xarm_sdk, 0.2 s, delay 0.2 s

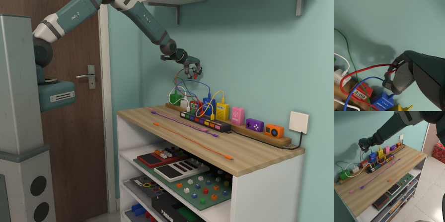R 688 -370 194, 30 -18 -94, 80 -49 35, 2, tips 18 35 107, 19 57 108, 7 45 63. Base. Camera -671 -816 376, 89 39 -24, 41 -91 1
arm.set_servo_cartesian([687.6, -370.1, 194.0, 159.5, 0.0, 58.3])
arm.set_gripper_position(14)
arm.move_thumb(18.2, 34.5, 107.0)
arm.move_index(18.8, 57.0, 108.4)
arm.move_middle(6.6, 45.2, 63.2)
base.move(0.0, 0.0, 0.0)

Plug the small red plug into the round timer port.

arm.set_servo_cartesian([688.2, -372.9, 194.2, 159.0, -0.2, 57.9])
arm.set_gripper_position(0)
arm.move_thumb(19.7, 52.5, 95.5)
arm.move_index(22.2, 40.5, 96.9)
arm.move_middle(6.6, 45.2, 61.7)
base.move(0.1, 0.0, 0.0)
